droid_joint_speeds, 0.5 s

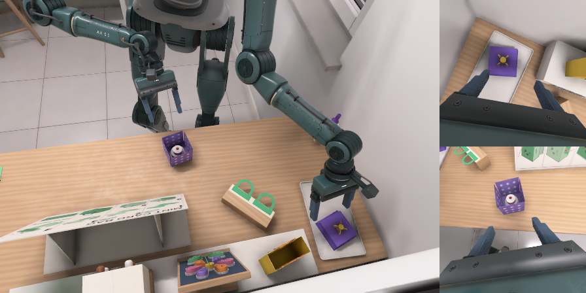R joints 16 26 -82 114 -12 -64 -128, 283 28 90, 51 37 -77, 60 -80 2, 79. L joints 28 3 53 73 -10 -68 158, 479 542 88, 39 23 -89, 52 -85 1, 95. Torso joints 465. Base. Camera 770 230 812, -49 -2 -87, -19 98 8

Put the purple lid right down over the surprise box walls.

[0.00, 0.00, 0.00, -0.01, 0.00, 0.00, 0.00, 0.28, 0.25, 0.10, 0.27, -0.36, -0.29, 0.24, 0.07, 0.14, 0.002, 0.000, 0.000, 0.000]
